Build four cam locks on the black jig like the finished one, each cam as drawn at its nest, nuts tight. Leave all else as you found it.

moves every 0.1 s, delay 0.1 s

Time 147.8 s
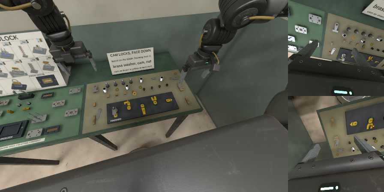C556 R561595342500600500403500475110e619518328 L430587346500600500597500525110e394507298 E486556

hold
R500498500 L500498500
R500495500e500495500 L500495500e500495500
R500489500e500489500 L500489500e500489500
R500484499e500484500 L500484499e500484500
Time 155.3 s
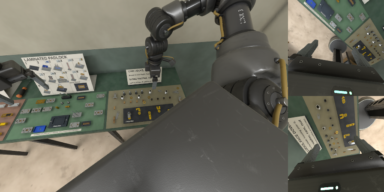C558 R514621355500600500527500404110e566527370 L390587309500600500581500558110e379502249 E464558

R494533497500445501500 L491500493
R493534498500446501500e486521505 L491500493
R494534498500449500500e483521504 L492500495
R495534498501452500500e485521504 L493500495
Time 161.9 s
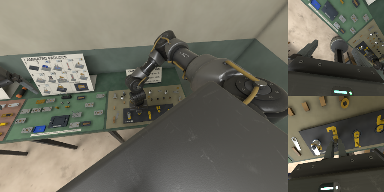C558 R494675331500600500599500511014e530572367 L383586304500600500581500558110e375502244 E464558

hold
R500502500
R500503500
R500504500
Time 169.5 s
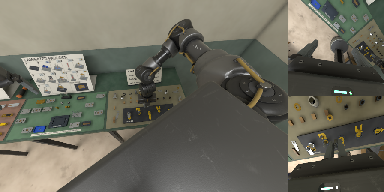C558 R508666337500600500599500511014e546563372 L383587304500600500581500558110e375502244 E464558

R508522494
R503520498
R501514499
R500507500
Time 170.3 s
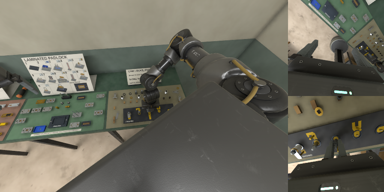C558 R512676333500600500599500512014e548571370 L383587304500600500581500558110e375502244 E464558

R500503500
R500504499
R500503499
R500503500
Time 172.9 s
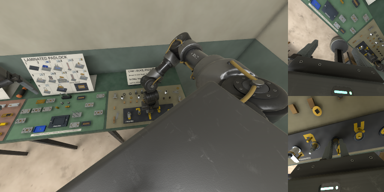C558 R512680333500600500599500512022e548575369 L383587304500600500581500558110e375502244 E464558

R498477503
R495474509
R489481519e497479504
R483492528e496484503
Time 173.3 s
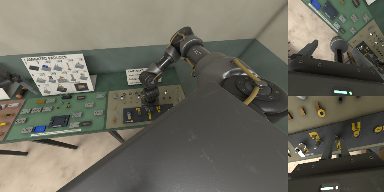C558 R511671335500600500599500512025e549568371 L383587304500600500581500558110e375502244 E464558

R476498539e495489502
R471500548e490491501
R469500553e485493500
R469499553e481495499
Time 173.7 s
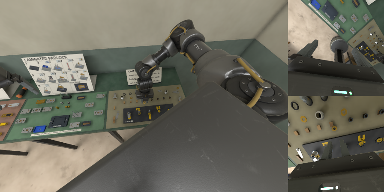C558 R502669351500600500599500511025e546563372 L383587304500600500581500558110e375502244 E464558

R472499547e479497498
R476500539e480499497
R481500531e484500497
R487501522e486502498
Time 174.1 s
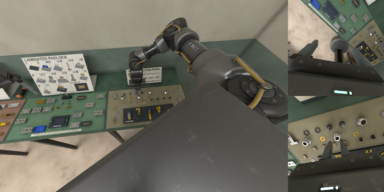C558 R489670372500600500599500511025e536562371 L383587304500600500581500558110e375502244 E464558

R493504514e491503498
R496506507
hold
R500502500
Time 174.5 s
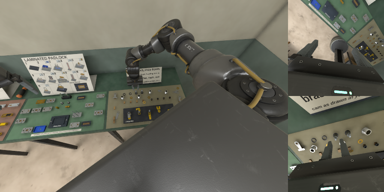C558 R486671378500600500599500512025e533563370 L383587304500600500581500558110e375502244 E464558

hold
hold
R500506500
R500513500
R500518500
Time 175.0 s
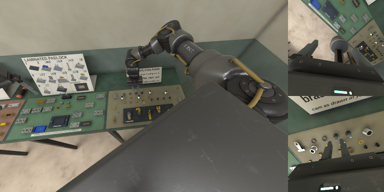C558 R486672378500600500599500511025e533563370 L383587304500600500581500558110e375502244 E464558

R500518501
R500517500
R500513500
R501509500
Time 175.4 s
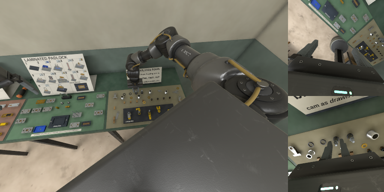C558 R486680378500600500599500512025e531569368 L383587304500600500581500558110e375502244 E464558

R500505500
hold
hold
R500500500500500500475
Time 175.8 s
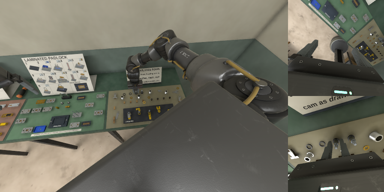C558 R486682378500600500599500512025e530571368 L383587304500600500581500558110e375502244 E464558

hold
hold
hold
hold
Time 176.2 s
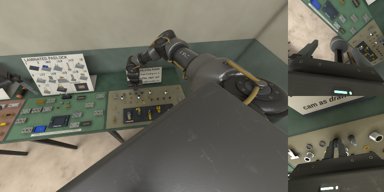C558 R486682378500600500599500511014e530571368 L383587304500600500581500558110e375502244 E464558

hold
R500492499
R500483499
R500473500
R502467499
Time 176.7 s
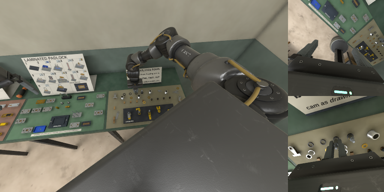C558 R486678378500600500599500512014e531569368 L383587304500600500581500558110e375502244 E464558

R508469493
R515478486e518481506
R524489478e524488505
R532496471e529496504
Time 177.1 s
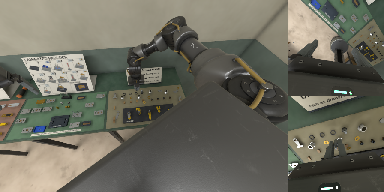C558 R490666374500600501599500511014e537560371 L383587304500600500581500558110e375502244 E464558

R539500463e535501503
R543500459e536500502
R546500457
R546500457
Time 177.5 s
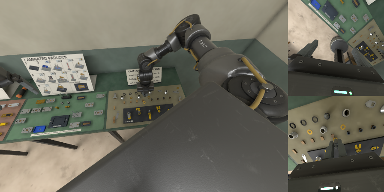C558 R507666358500600501599500511014e551559372 L383587304500600500581500558110e375502244 E464558

R542500459
R538500463e532513495
R533502469e528514494
R526505476
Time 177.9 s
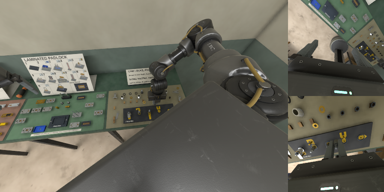C558 R524666342500600500599500511014e566562371 L383587304500600500581500558110e375502244 E464558

R517514484
R510523491
R504522496
R501515499
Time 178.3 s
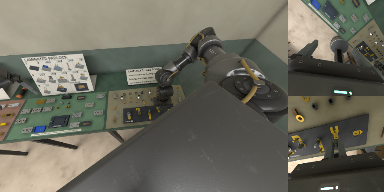C558 R531673336500600500599500511014e572569369 L383587304500600500581500558110e375502244 E464558

R499507500
hold
hold
hold
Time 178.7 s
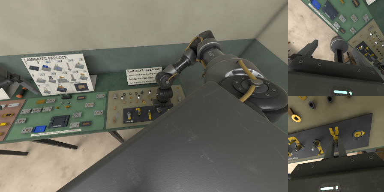C558 R531676335500600500599500512014e572572368 L383587304500600500581500558110e375502244 E464558

R500502500
R500503500
R500504500
R500503500
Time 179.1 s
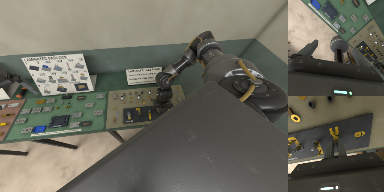C558 R531677335500600500599500511014e572572368 L383587304500600500581500558110e375502244 E464558

R500503500
R500502500
hold
hold
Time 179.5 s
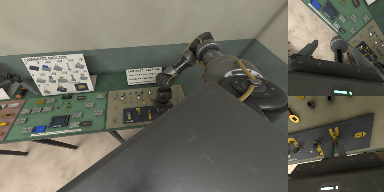C558 R531678336500600500599500511014e572573368 L383587304500600500581500558110e375502244 E464558

hold
R500502499
R500505499
R500505499
R500504499
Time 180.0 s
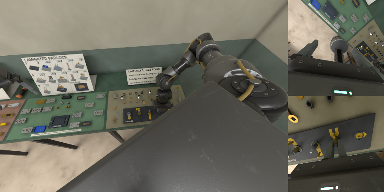C558 R531679335500600500599500512014e572574367 L383587304500600500581500558110e375502244 E464558

hold
hold
R500501499500500500510
R500501499500500500508
hold
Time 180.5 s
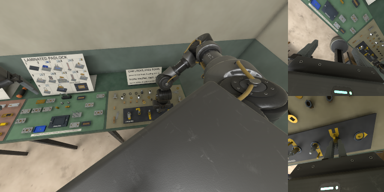C558 R531680336500600500599500511014e571575367 L383587304500600500581500558110e375502244 E464558

hold
hold
hold
R500491500
R500483501500500500503
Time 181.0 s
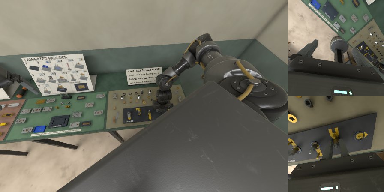C558 R531680335500600500599500511022e571575367 L383587304500600500581500558110e375502244 E464558

R497476504
R493475509
R486482519e492482506
R479492528e487486506
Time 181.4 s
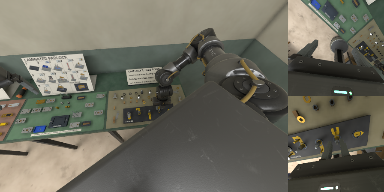C558 R529670338500600500599500511025e571567370 L383587304500600500581500558110e375502244 E464558

R470498539e481489506
R465500547e478492505
R462500551e472494504
R462500551e470493504
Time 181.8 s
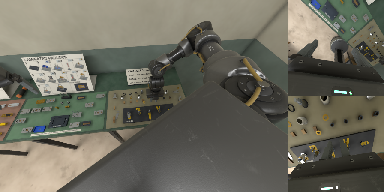C558 R516669355500600500599500511025e561563371 L383587304500600500581500558110e375502244 E464558

R465499545
R471499538
R478499530
R484501522
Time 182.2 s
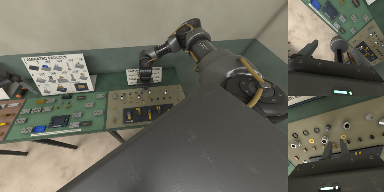C558 R503669372500600500599500512025e552562372 L383586304500600500581500558110e375502244 E464558

R490504513
R495507507
hold
R500502501
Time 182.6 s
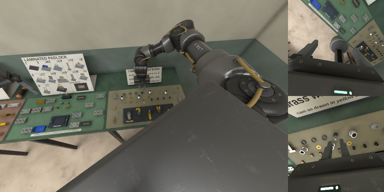C558 R498671379500600500599500511025e546564372 L383586304500600500581500558110e375502244 E464558

hold
hold
R500506500
R500512500
R500517500
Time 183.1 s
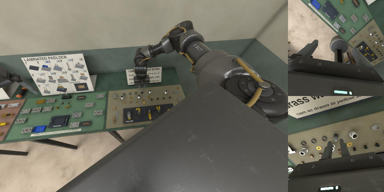C558 R498672379500600500599500512025e546564372 L383586304500600500581500558110e375502244 E464558

R500519501
R500517500
R500513500
R501508500
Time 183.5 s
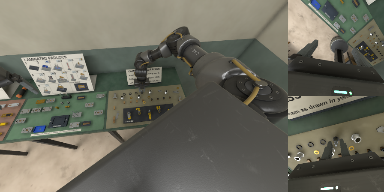C558 R498679379500600500599500512025e544569370 L383586304500600500581500558110e375502244 E464558

R501505499
R500502500
hold
hold
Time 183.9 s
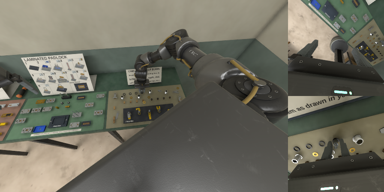C558 R498682379500600500599500512025e543571370 L383586304500600500581500558110e375502244 E464558

R500500500500500500475
hold
hold
hold
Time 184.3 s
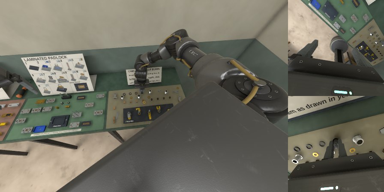C558 R498682380500600500599500512014e543571370 L383586304500600500581500558110e375502244 E464558

hold
hold
R500493500
R500485500
R500475500
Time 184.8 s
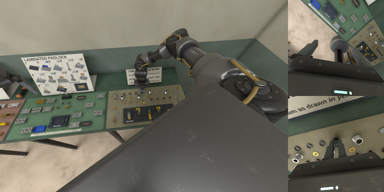C558 R498680379500600500599500512014e544571370 L383586304500600500581500558110e375502244 E464558

R501469498e507477505
R505469495
R512475490
R520486483
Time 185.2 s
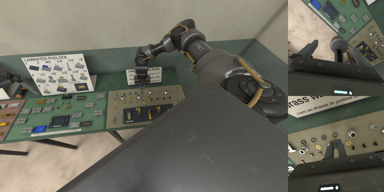C558 R501667378500600501599500512014e550561372 L383587304500600500581500558110e375502244 E464558

R528495478
R536500471
R543500465
R546500462e541498495
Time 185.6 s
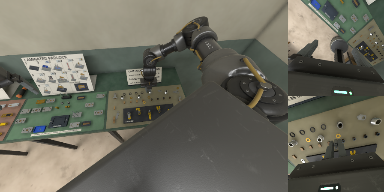C558 R513666368500600501599500511014e560560372 L383587304500600500581500558110e375502244 E464558

R546500462
R545500463
R544500464
R540500467
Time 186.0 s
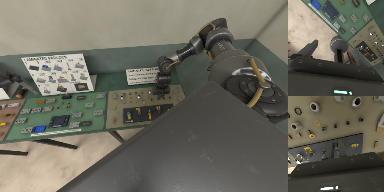C558 R532666352500600501599500511014e577560369 L383587304500600500581500558110e375502244 E464558

R535501471
R529503476
R523507480e525510487
R515515487e516513490
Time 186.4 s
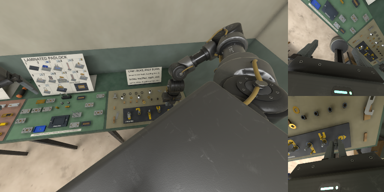C558 R547667339500600500599500511014e594564362 L383586304500600500581500558110e375502244 E464558

R509522494e505514494
R503520499e498511498
R500514499
hold
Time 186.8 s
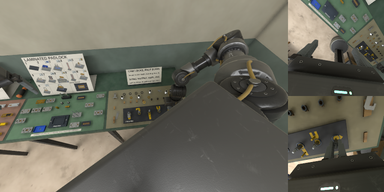C558 R550674338500600500599500511014e595568360 L383586304500600500581500558110e375502244 E464558

R500501500
R500500500
hold
hold
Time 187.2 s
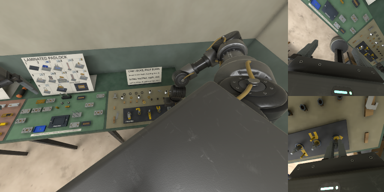C558 R550675338500600500599500512014e595569361 L383586304500600500581500558110e375502244 E464558

R500501500
R500503500
R500504500
R500504500
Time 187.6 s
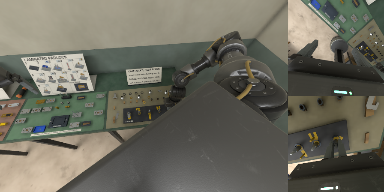C558 R550677338500600500599500511014e595569360 L383586304500600500581500558110e375502244 E464558

R500503500
R500502500
hold
hold
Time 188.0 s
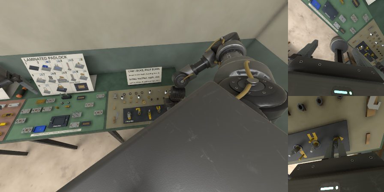C558 R550678338500600500599500512014e595570360 L383586304500600500581500558110e375502244 E464558

hold
R500502500
R500504500
R500505500
R500504500
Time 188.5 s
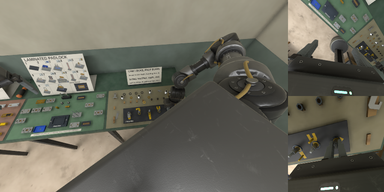C558 R550679338500600500599500512014e594570360 L383586304500600500581500558110e375502244 E464558

hold
hold
R500501499500500500510
R500501499500500500508
hold
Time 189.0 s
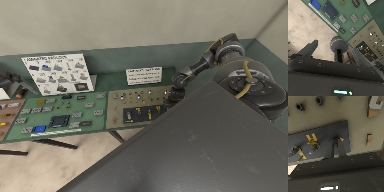C558 R550679338500600500599500511016e594571360 L383586304500600500581500558110e375502244 E464558

hold
R500499500
hold
hold
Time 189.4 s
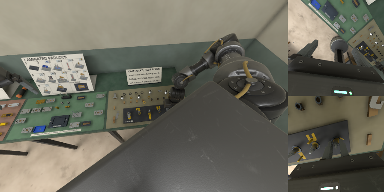C558 R550680338500600500599500512022e594571360 L383586304500600500581500558110e375502244 E464558

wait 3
R500494500
R500487500500500500510
R500479502
R500475506
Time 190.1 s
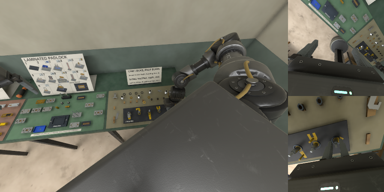C558 R550677338500600500599500511022e595570360 L383586304500600500581500558110e375502244 E464558

R500481515
R500490526
R499496538
R499498547e498490502
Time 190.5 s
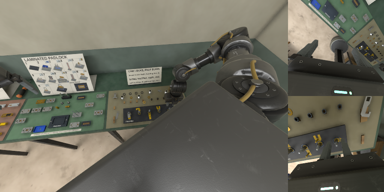C558 R549669346500600500599500512032e598563360 L383586304500600500581500558110e375502245 E464558

R499500551e497490504
R498500551e493493505
R499500544500500500500
R499500537
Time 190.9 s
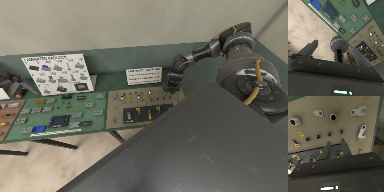C558 R549669365500600500599500512032e596560361 L383587304500600500581500558110e375502244 E464558

R499506528
R500511521
R500513512
R500511504
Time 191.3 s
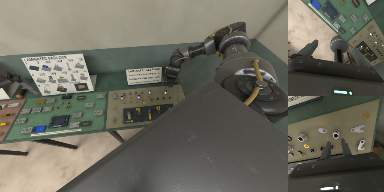C558 R549672378500600500599500512032e592562363 L383587304500600500581500558110e375502244 E464558

hold
hold
hold
R500500500
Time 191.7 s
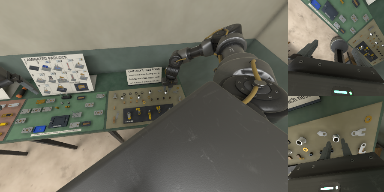C558 R549674379500600500599500512032e591563363 L383587304500600500581500558110e375502244 E464558

R500501500
R500507500
R500513501
R500516501
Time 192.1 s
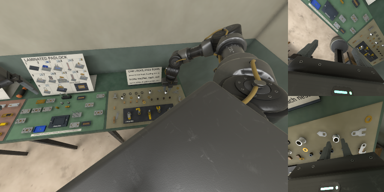C558 R549676379500600500599500511032e590565364 L383587304500600500581500558110e375502244 E464558

R500515500
R501511500
R500506500
R500503499
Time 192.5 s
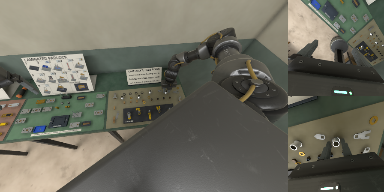C558 R549682379500600500599500512032e589567364 L383587304500600500581500558110e375502244 E464558

R500501499
hold
R500500500500500500468
hold
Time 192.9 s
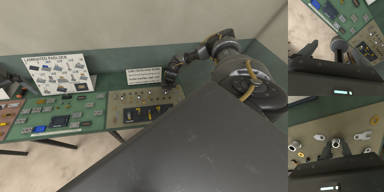C558 R549683379500600500599500512032e588568364 L383587304500600500581500558110e375502244 E464558

hold
hold
hold
hold
R500492500
